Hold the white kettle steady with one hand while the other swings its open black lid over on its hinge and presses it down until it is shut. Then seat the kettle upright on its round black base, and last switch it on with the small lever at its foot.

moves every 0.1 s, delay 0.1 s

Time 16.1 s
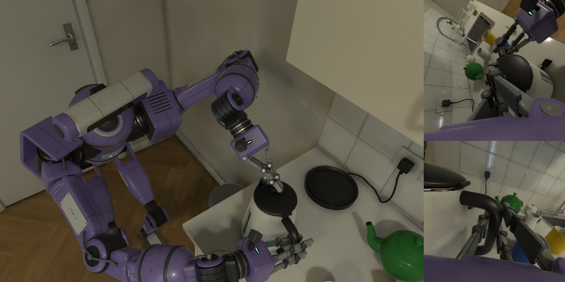C544 R559694353592515537539494408022e428715356 L546670383555556438419554476000e529654502

hold
hold
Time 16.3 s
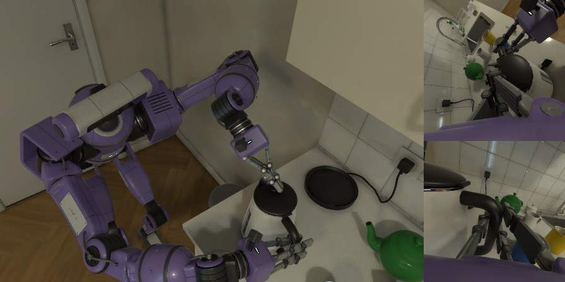C544 R559694353592515537539494408022e428715356 L546670383555556438419554476000e529654502

hold
hold
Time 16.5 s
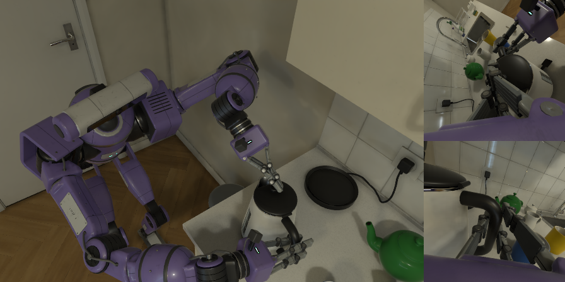C544 R559694353592515537539494408022e428715356 L546670383555556438419554476000e529654502

hold
hold
